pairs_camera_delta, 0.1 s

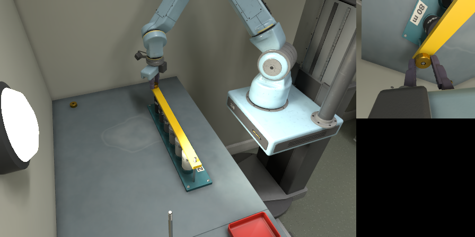R -89 -150 1099, -1 75 66, -44 59 -68, 29. Camera 736, 0 -76 -65

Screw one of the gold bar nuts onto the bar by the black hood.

position x=+5 y=+4 z=-3 rotation rx=-0.1 ry=+21.0 rz=+18.2 grip=-10
